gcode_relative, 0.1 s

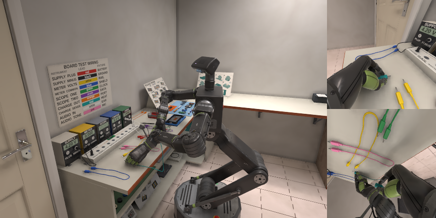R 345 268 97, 18 98 -4, -20 0 -98, 1, tips 15 35 125, 16 57 126, 7 45 64, -10 43 57, -22 42 51. L 444 421 15, 64 -15 -76, -25 -97 -2, 1, tips 15 -34 124, 16 -57 126, 6 -44 69, -10 -40 61, -21 -40 55. Base. Camera -12 1359 665, 24 -92 -32, -97 -24 -2

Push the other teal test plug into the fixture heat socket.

T1 G91 G1 X0.0 Y0.0 Z0.0 A0.0 B0.0 C0.0 S0.0
T1 M100 (thumb) -1.0 0.1 -0.3
T2 G91 G1 X0.0 Y0.0 Z0.0 A0.0 B0.0 C0.0 S0.3
